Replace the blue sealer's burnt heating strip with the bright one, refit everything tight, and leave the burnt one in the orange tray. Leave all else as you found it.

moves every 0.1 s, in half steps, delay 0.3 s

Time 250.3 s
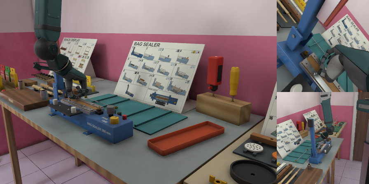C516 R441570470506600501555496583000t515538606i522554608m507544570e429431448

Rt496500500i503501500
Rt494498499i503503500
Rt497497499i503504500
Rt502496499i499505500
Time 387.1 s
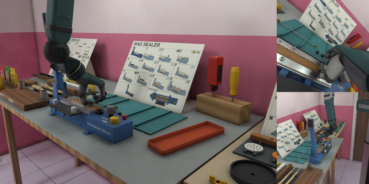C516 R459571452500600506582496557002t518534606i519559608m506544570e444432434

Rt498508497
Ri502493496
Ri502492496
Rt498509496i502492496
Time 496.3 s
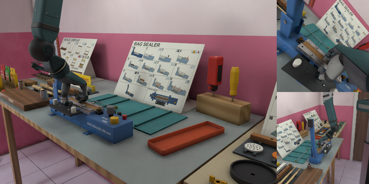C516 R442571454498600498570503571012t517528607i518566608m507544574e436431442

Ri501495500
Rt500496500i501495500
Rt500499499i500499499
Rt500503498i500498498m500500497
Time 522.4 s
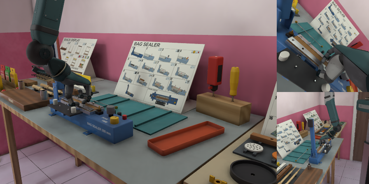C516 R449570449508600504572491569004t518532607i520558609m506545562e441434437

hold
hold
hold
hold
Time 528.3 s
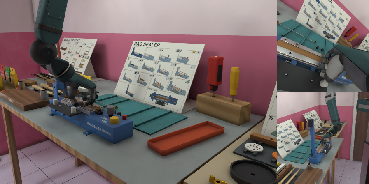C516 R452570445496599512588498548000t518537605i519556608m507545564e445433433

Rt492502500i506496500
Rt497504499i502495499m500500502
Rt502507499i497493498
Rt506508498i495491497
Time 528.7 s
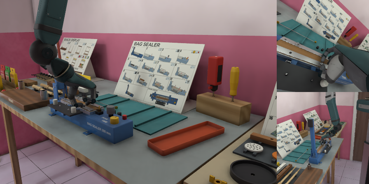C516 R452571445496599512588498548002t512535606i525559608m507545567e445433433

Rt507506499
Rm500500501
hold
Rt506504498i495495496
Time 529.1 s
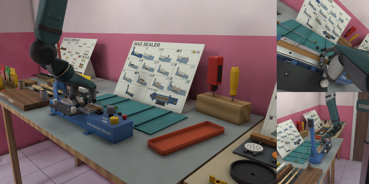C516 R452570445496599512588498548000t510540605i526553607m507545568e445433433

Rt507503497
hold
Rt508504497i498494496
hold
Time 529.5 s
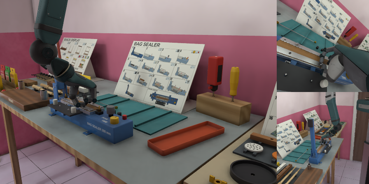C516 R452570445496599512588498548000t510540605i525553608m507545569e445432433

Rt507506497i498494497
Rt504499500i498501500
Rt503498499i499503499
Rt502497499i502505500
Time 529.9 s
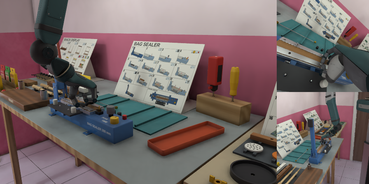C516 R453570445496599512588498548000t513538606i521555608m507545569e445433433

Rt499497500i503503500
Rt495499500i505501500
Rt492501501i506498500
Rt492502500i506497500
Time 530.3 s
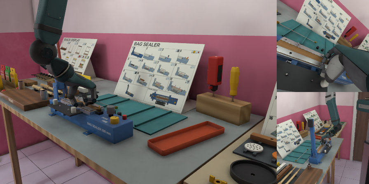C516 R452570445496599512588498548001t516536605i519558608m507545569e445433433

Rt496503500i503496500
Rt501505499i499494499
Rt506508498i496492497
Rt507508498i495492497
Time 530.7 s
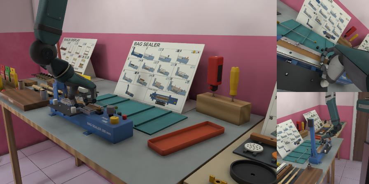C516 R452571445496599512588498548001t509535606i526558608m507545569e445433433

Rt506504499i496494497
hold
hold
Ri497494496
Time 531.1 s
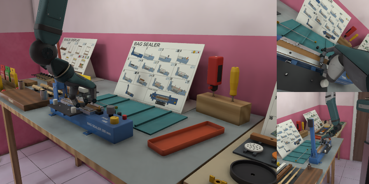C516 R452570445496599512588498548000t510540605i526553608m507545569e445433433

hold
Rt506504498
hold
Ri497494496
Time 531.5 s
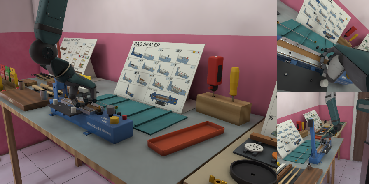C516 R452570445496599512588498548000t511540606i524554609m507545569e445433433

hold
Rt501497500i499502499
Rt500496500i502504499
hold
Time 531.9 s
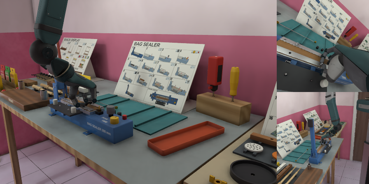C516 R452570445496599512588498548000t511539606i523554609m507545569e445433433

Rt497498500i503502500
Rt496500500i503499500
Rt496501500
Rt497502500i501498500
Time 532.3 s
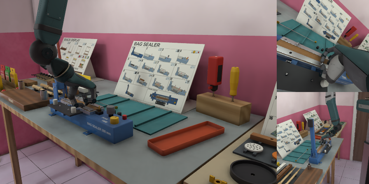C516 R452571445496599512588498548001t512535606i525558608m507545569e445433433

Rt501504499i499496499
Rt505506498i497493498
Rt507508498i495492497
Rt507505499
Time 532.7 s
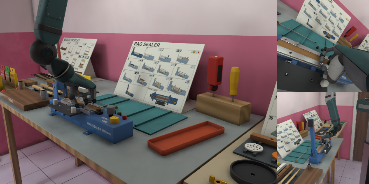C516 R452571445496599512588498548000t507537606i527556608m507545569e445433433

hold
hold
hold
Rt505504498
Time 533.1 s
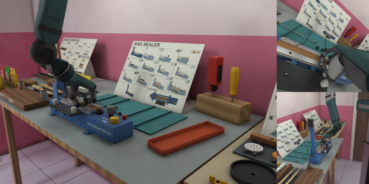C516 R452570445496599512588498548000t511540605i525554609m507545569e445433433

Ri497494496
hold
Rt506504498
Ri499494496
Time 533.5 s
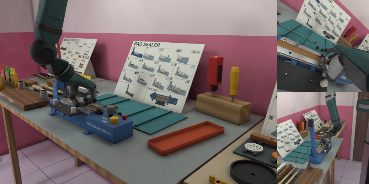C516 R452570445496599512588498548000t511539606i524554609m507545569e445433433

Rt503505497
Rt501501498i501498497
Rt498498499i502502498
Rt498497500i502503499
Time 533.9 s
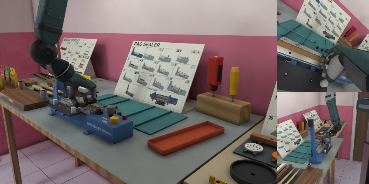C516 R452570445496599512588498548000t513538606i523555609m507545569e445433433

Rt500497500i500504500
Rt503497500i497504500
Rt506498500i495503500
Rt506498500i495502500
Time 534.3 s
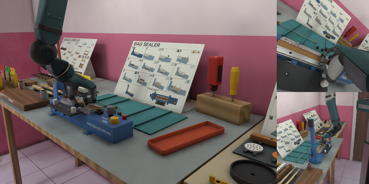C516 R452571445496599512588498548000t511536605i525557607m507545569e445433433

Rt500500501i500500501m500500501
Rt501498501i498501500m500499504
Ri498501500
Rt502504501i498495500m500499504
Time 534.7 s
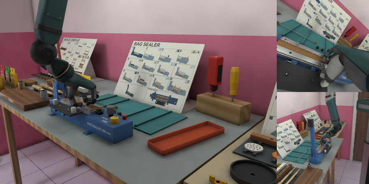C516 R452571445496599512588498548004t517534605i520560607m507545569e445433433

Ri499495500
Rt501504500
Rt500500499i500497500
Ri500498499m499500499
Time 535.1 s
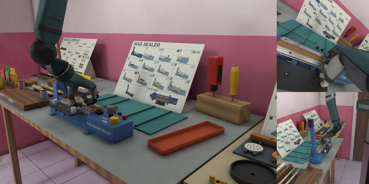C516 R452571445496599512588498548002t517535606i518559608m507544574e445433433

Rt501501498i501496498m500500497
Rt501504498i501495497
Rm500500497
Rt500504498i501494497m500500497
Rm500500497
Rm500500497
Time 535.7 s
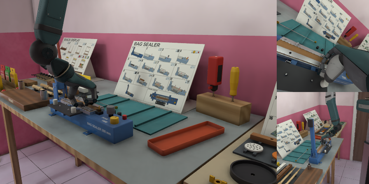C516 R452570445496599512588498548000t518536605i519556608m507544572e445433433

Rm500500497
Rm500500497
hold
Rm500500497
hold
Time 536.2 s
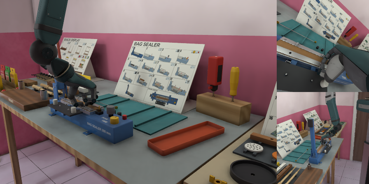C516 R452570445496599512588498548000t518536605i519556608m507544568e445433433

hold
Rm500501498
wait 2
Rt501502498i501498498m500499502
Rt500498500i500504500m500499503
Rt500497500i500505500m500499504
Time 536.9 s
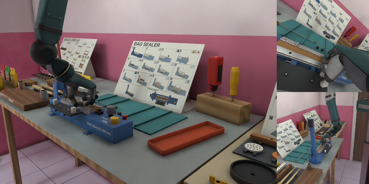C516 R452570445496599512588498548000t518537605i519556608m507545562e445433433

Rm500500503
Rt501498500i499502500m500500503
hold
Rt501500500i500499500m500500502
Rt500503499i500496499
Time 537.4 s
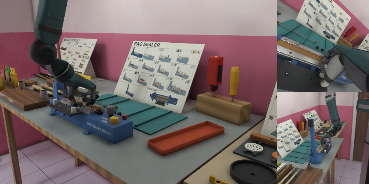C516 R452571445496599512588498548002t518534605i519560608m507544566e445433433

Rt500506498i501492498
Rt500509497i501490497m500500501
Rt499507498
Ri502492497
Rt498507498m500500501
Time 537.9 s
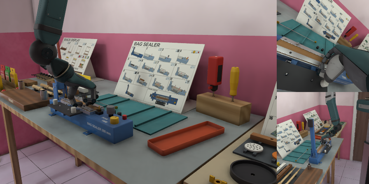C516 R452571445496599512588498548000t519536604i519557607m507544569e445433433

Rt498507497
Rt498508497
Ri501491496
Rt499509497
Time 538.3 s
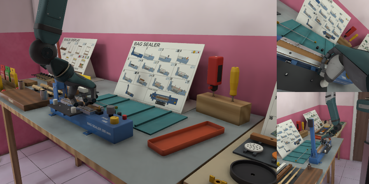C516 R452570445496599512588498548000t518537605i520556608m507544570e445432433

Rt499509497i501491496
hold
Rt496502499i503498499
Rt494499499i503501499
